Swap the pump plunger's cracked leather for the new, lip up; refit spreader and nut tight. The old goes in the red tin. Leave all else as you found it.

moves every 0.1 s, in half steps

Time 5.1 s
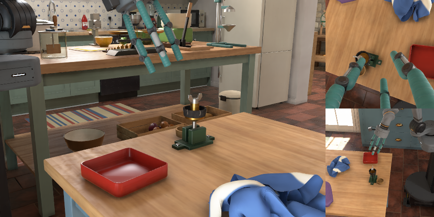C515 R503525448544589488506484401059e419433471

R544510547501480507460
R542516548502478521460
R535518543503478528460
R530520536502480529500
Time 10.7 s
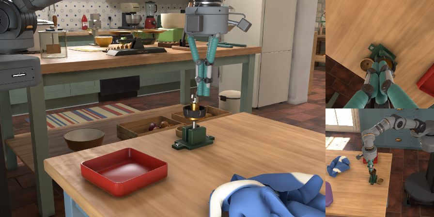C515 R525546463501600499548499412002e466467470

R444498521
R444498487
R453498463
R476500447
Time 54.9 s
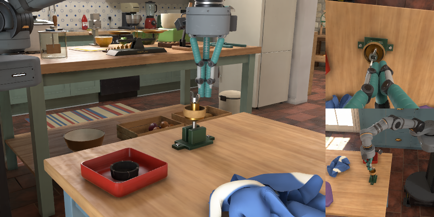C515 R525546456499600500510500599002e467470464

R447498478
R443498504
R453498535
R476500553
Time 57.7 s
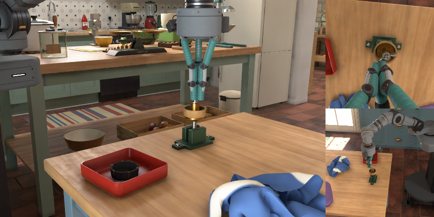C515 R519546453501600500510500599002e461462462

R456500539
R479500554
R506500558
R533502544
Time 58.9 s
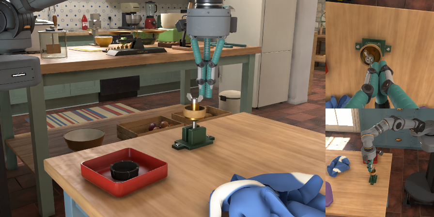C515 R527547460500600500510500600002e468472467

hold
hold
hold
R503486499
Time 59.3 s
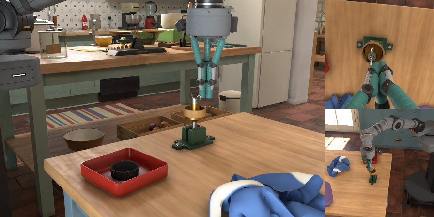C515 R526546459500600500510500599002e468472466

R503474499500498500531
R488476501500492500500
R473486505500486500500
R471494506500484500500
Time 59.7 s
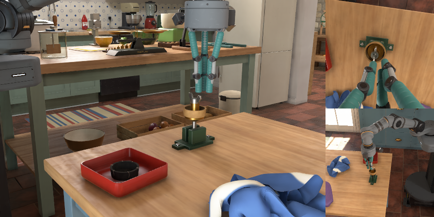C515 R524542459500600500505500600018e466468466

R475500506500484500500
R482506505502484501500
R490510502502486501500
R496520500500492500500
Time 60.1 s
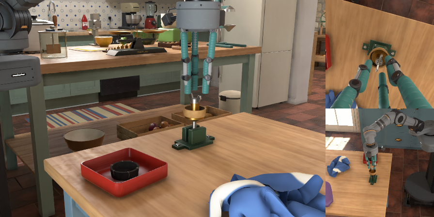C515 R520543460500600500493500600033e462463465

R498528499
R500528500
R500520500500500500467
R500510500
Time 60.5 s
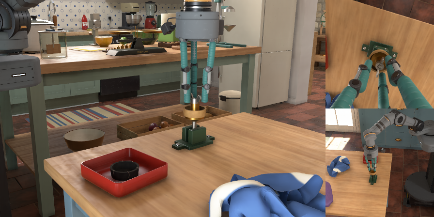C515 R520548460500600500492500600033e463464465

hold
hold
hold
hold
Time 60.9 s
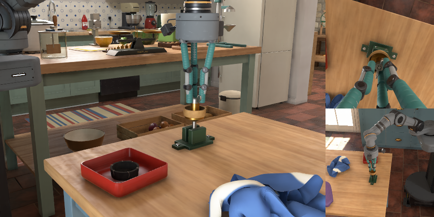C515 R520549460500600500492500600019e463464465

hold
hold
R499498497500514500500
R499498497500530500500
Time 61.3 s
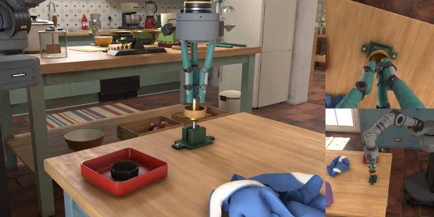C515 R520549460500600500495500600018e463464465

R499498497500536500500
R499498497500536500500
R499498497500536500500
R499498497500538500500
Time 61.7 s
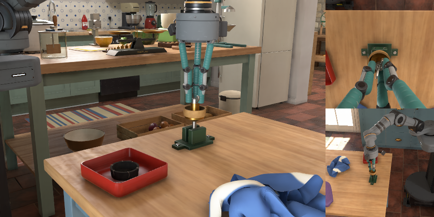C515 R520549460500600500521500598018e463464466

R498498499500538500500
R498498499500538500500
R498498499500538500500
R498498499500538500500
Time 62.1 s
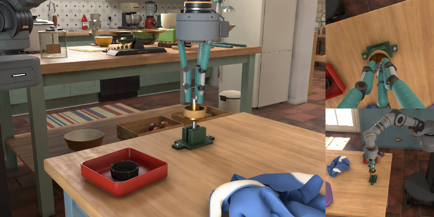C515 R520549460500600500543500590018e463463466

R498498499500538500500
R498498499500536500500
R498498499500530500500
R498498499500522500500
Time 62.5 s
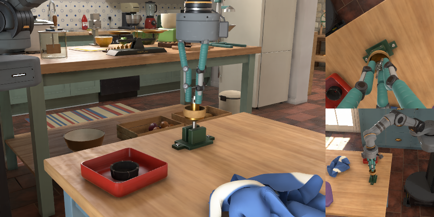C515 R520549460500600500565500576018e463463466

R498498499500518500500
R498498499500516500500
R498498499500516500500
R500500500500498500500
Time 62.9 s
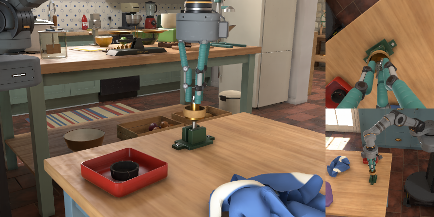C515 R520549460499600500571500571017e463463466

hold
hold
hold
hold
R498500499500498500514
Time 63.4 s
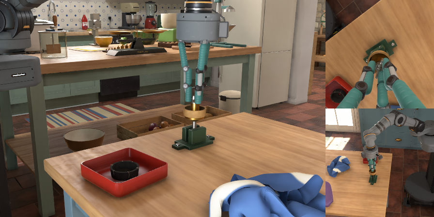C515 R520549460499600500569500572017e463464466

hold
hold
hold
hold
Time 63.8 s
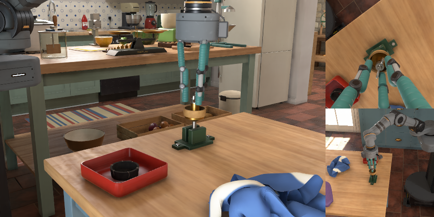C515 R520549459499600500569500573032e463463466

hold
R502494501
R500482500
R499466502500500500540
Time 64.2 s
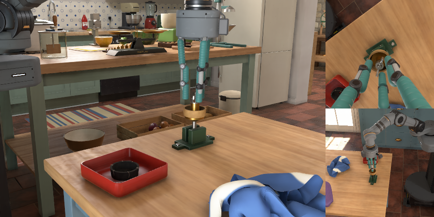C515 R520546460499600500569500573032e463463466

R497448501500500500540
R495434502500500496540
R488428501498500481540
R481428502497500472540
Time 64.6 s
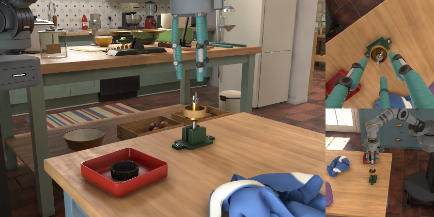C515 R519532460509600499568495573060e456455467

R474432503497502468540
R474444503497502468540
R478456505497500468540
R481466502497500468540
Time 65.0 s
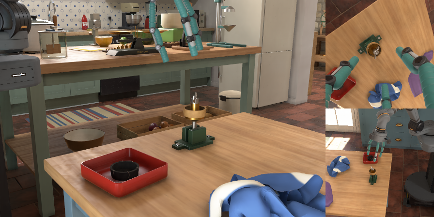C515 R514521461534594497565479573095e434439468

R486476502497500468537
R491484500497500474500
R496492500498500486500
hold
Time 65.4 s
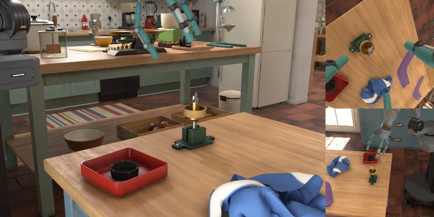C515 R512518461549587495561470573128e421434469

hold
hold
hold
hold
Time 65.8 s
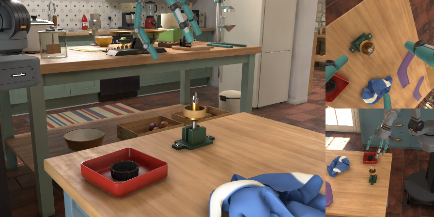C515 R512518461548587495561471573128e421434469

hold
hold
hold
hold
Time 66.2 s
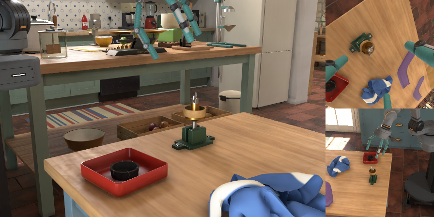C515 R512518461548588495561471573128e421434469

done
